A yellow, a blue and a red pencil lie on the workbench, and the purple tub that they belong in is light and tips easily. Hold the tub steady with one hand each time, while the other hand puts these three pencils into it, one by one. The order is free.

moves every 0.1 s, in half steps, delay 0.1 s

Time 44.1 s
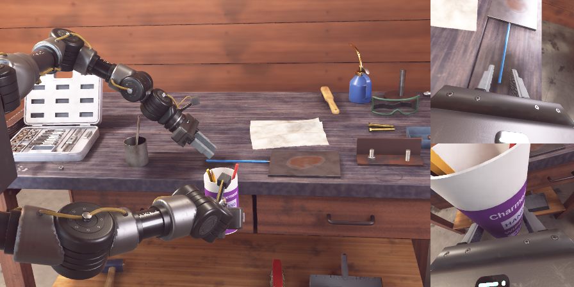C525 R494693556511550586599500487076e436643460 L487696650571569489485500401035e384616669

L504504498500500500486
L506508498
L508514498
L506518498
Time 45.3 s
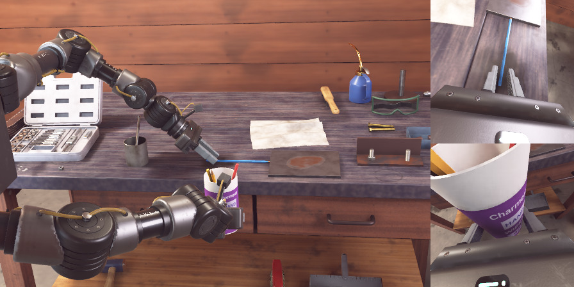C525 R494693556511550586599500487076e436643460 L490701650571569489485500401022e389617668

hold
hold
hold
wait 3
L500490500
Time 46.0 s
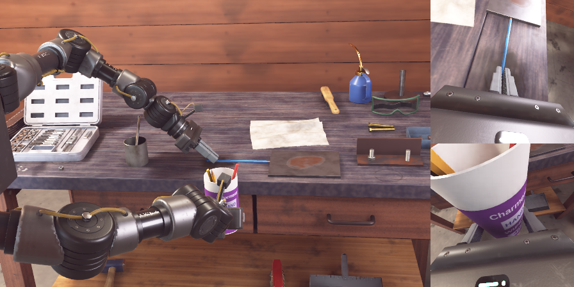C525 R494693556511550586599500487076e436643460 L490701650571569489485500401005e389617668

L500478500498498502500
L500454498494492506500
L498432494488486509500
L499412488479476513500
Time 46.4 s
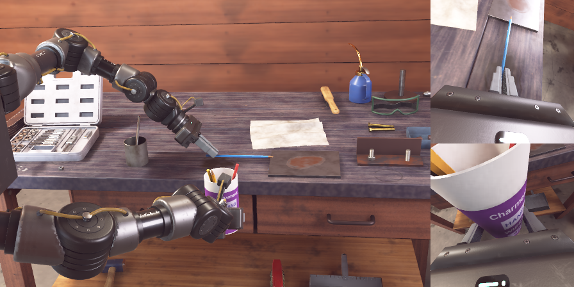C525 R494693556511550586599500487076e436643460 L490693650569571489490495401005e386616669

L499406484473468517500
L501406478469464521500
L501410474467462525500
L501414468465460524500
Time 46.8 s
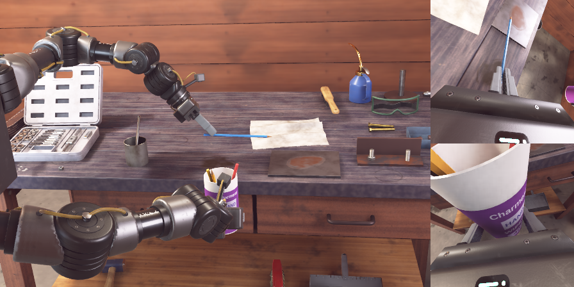C525 R494693556511550586599500487076e436643460 L489674646562578490515475404005e387613668

L502416462465458524500
L502418456465458524500
L502420450465458524500
L502422444465458524500e561462475
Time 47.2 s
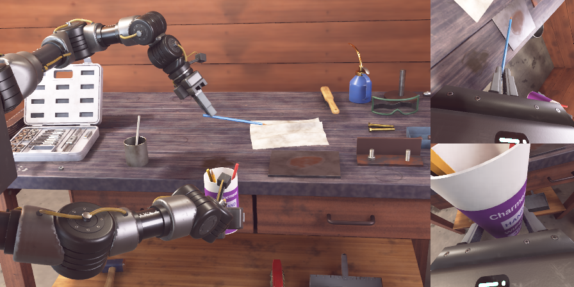C525 R494693556511550586599500487076e436643460 L490657638552584486547458423005e396609666

L505426440465460524500e557456475
L505428436465460524500e553448472
L505432432465460524500e547440470
L505434428465460524500e539436470
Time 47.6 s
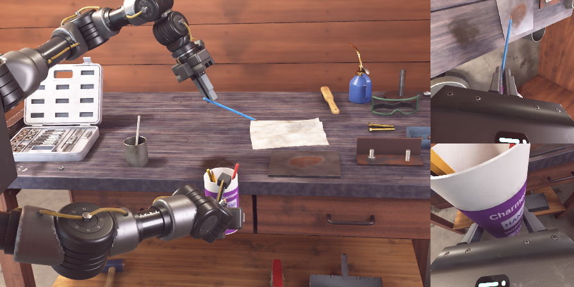C525 R494693556511550586599500487076e436643460 L490644627544587479570452448005e405602662

L505438424465460524500e533438469
L506440420465458524500e527438469
L508446418465460522500e519440471
L508448416465460522500e517444471
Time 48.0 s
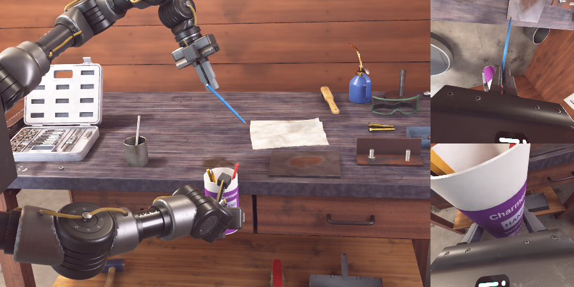C525 R494693556511550586599500487076e436643460 L492631609536588468590458487005e413586654

L508454416465460522500e519460473
L508460412465460522500e523476475
L510464408465460522500
L510470406465460522500
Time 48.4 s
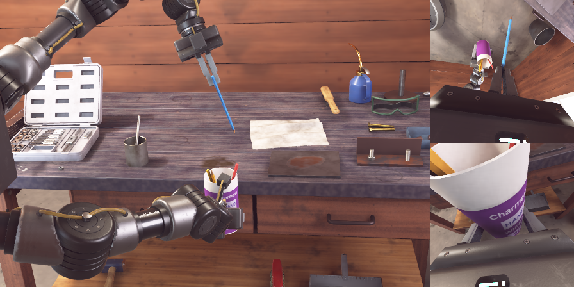C525 R494693556511550586599500487076e436643460 L494622591533584457594474522005e417579649

L510476406465460522500
L510482402465460522500
L512488400465462520500
L512498402471468517500
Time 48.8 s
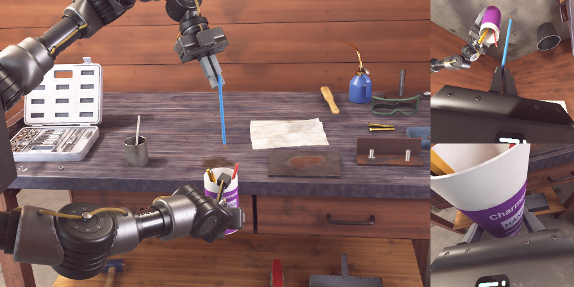C525 R494693556511550586599500487076e436643460 L496618571534578447586498552005e424581644

L512506410479476513500
L507508428488486507500
L504508450
L501504476
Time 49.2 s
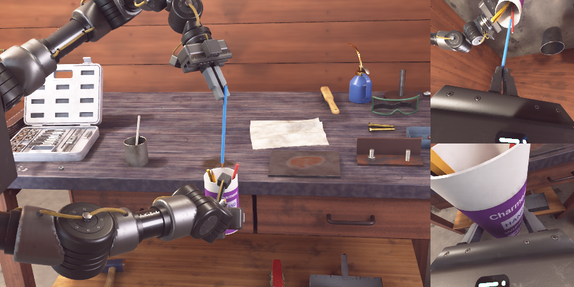C525 R494693556511550586599500487076e436643460 L498620556535574443579509561005e430582639

L500500492498500500500
hold
L500500502
hold
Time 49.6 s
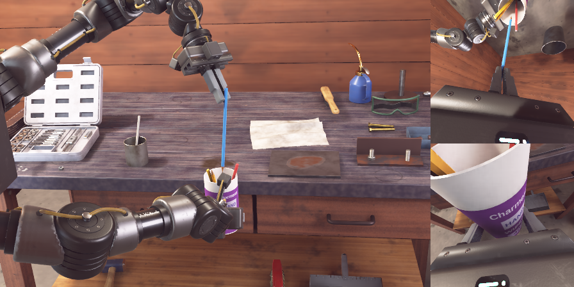C525 R494693556511550586599500487076e436643460 L498620555535574442579510561005e431582639

hold
hold
L498500502
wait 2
L500500498
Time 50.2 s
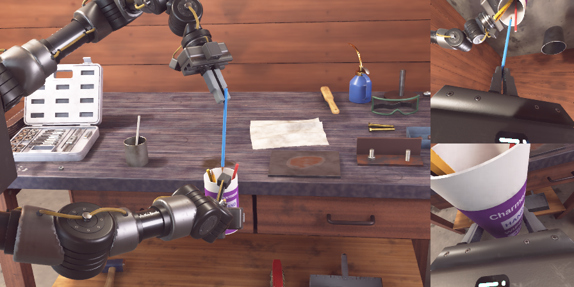C525 R494693556511550586599500487076e436643460 L498620556535574443579509561005e431582639

hold
L500504498
L498510500
L496526500
L494544500
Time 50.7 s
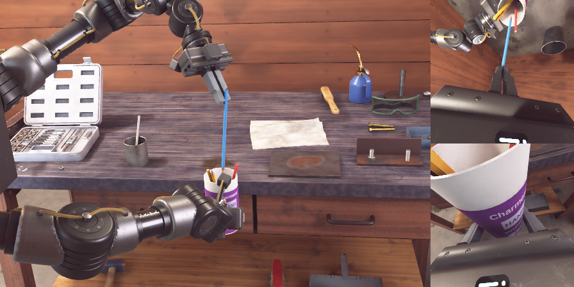C525 R494693556511550586599500487076e436643460 L498621555536574443579509561005e431584639

L494564498
L492576498e499532512
L492584498
L490584498
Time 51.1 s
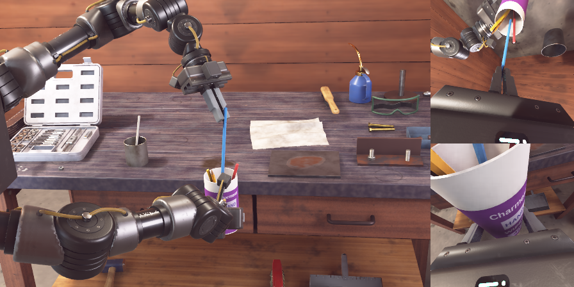C525 R494693556511550586599500487076e436643460 L497635555535574443579509561005e431590641

L490580498
L492576498
L494566498
L494552498
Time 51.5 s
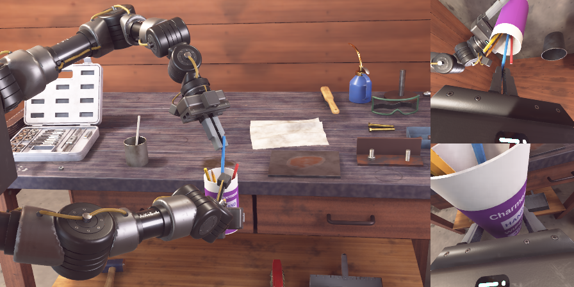C525 R494693556511550586599500487076e436643460 L495652554535574443579510561005e432599643

L494534500
L496522500
L498512500500500500516e500498500
hold
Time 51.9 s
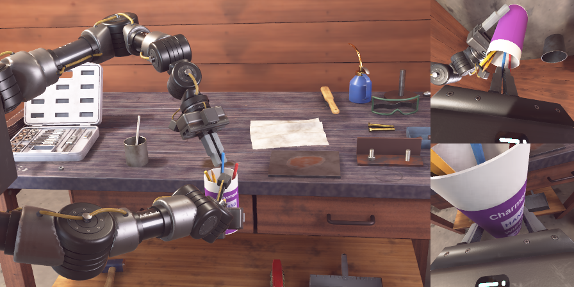C525 R494693556511550586599500487076e436643460 L494658554535574442579510561005e432601643

hold
hold
hold
hold
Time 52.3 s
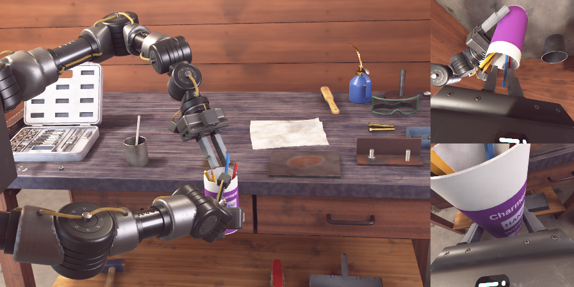C525 R494693556511550586599500487076e436643460 L494659554535574443579510561021e432601643

hold
hold
hold
L498490502
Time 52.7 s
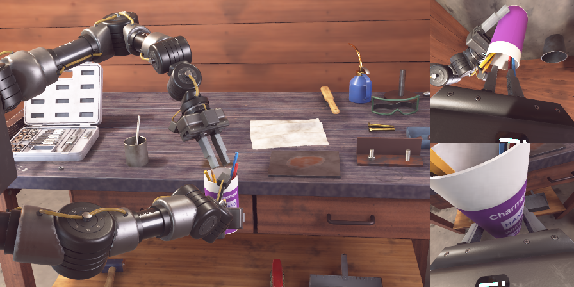C525 R494693556511550586599500487076e436643460 L494659554535574443579510561021e432601643

L496478506500500500540
L491462514500500498540
L485452521500502498540
L479456533498506498540
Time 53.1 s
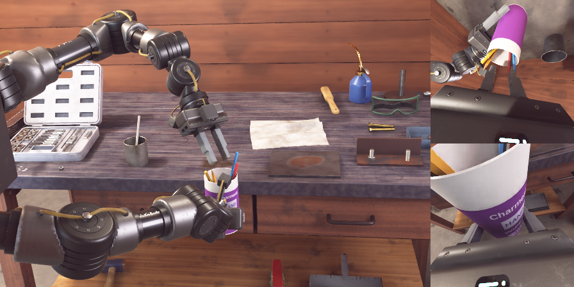C525 R494693556511550586599500487076e436643460 L493653556536573442579509561043e429598646

L478468545494510496540
L478492551490516492540
L482512553487522487531
L488532548485526485500
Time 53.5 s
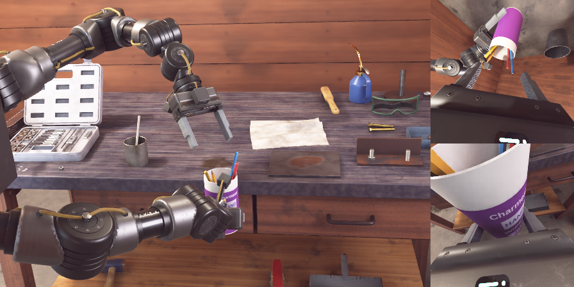C525 R494693556511550586599500487076e436643460 L489649565534569436584508553101e419602654

L494544538483526485500
L499554526483526485500
L503558514485526485500
L506560504487522487500
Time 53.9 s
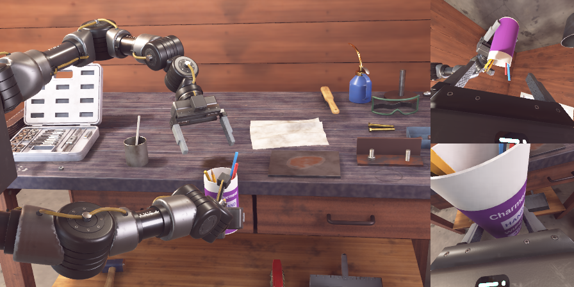C525 R494693556511550586599500487076e436643460 L488658573527558423593504536110e414610658

L504556498488518489500
L502544494492512494500
L502528494e514506495
L500514494498502500500
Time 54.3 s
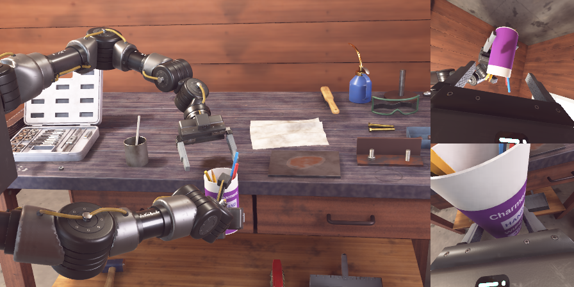C525 R494693556511550586599500487076e436643460 L489668572521550416597500524110e417614656

hold
L500500500
hold
L500500498
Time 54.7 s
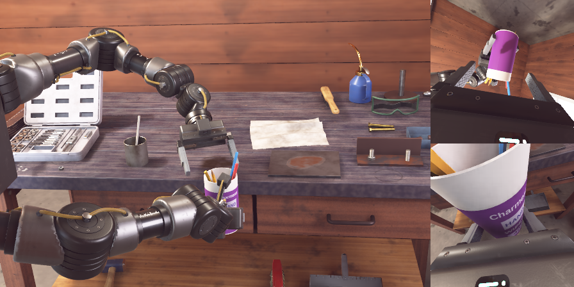C525 R494693556511550586599500487076e436643460 L489670572521550416597500524110e417614656

L502502490
L505506478500500500484
L510514460
L512522444
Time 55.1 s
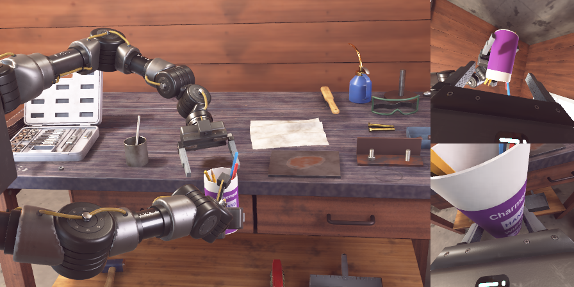C525 R494693556511550586599500487076e436643460 L490670570521550416597500524110e418614655

L515526439
L515526437
L512522446
L508518456
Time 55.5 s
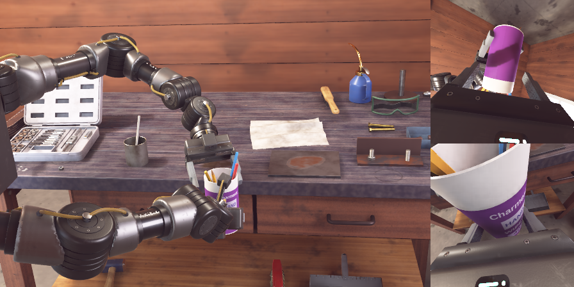C525 R494693556511550586599500487076e436643460 L493676557520550416597500524094e428618648

L505510470
L503506482
L502502492
hold
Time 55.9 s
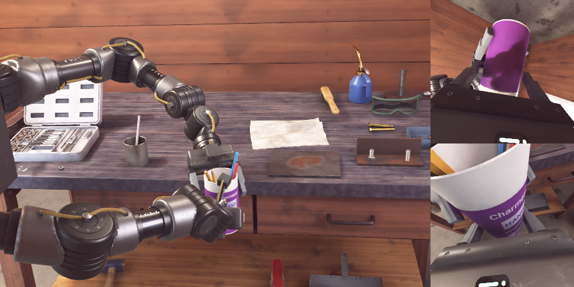C525 R494693556511550586599500487076e436643460 L494678551521550416597500524094e431620645

hold
L500500500500500498477
hold
hold
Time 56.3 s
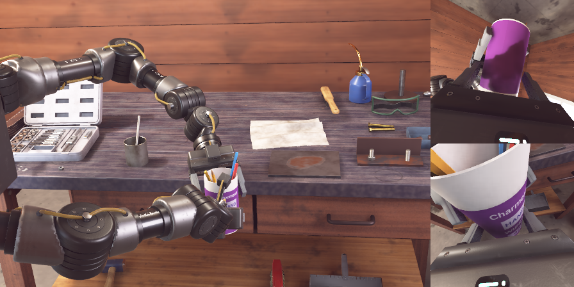C525 R494693556511550586599500487076e436643460 L494678551521550416597500524077e431620645

hold
hold
hold
L500498500500500500497
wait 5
R500500500500500500526
hold
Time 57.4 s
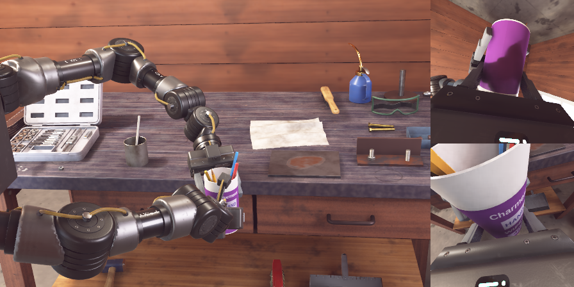C525 R494693556511550586599500487076e436643460 L494678551521550416597500524073e431620645

hold
L498500500
hold
hold
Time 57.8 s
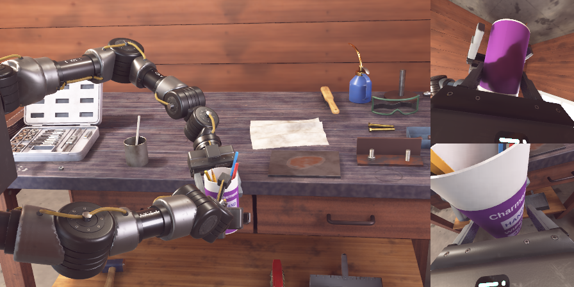C525 R494693556511550586599500487102e436643460 L494678551521550416597500524073e431620645

R498498498
R498498496
R498496490
R497492480
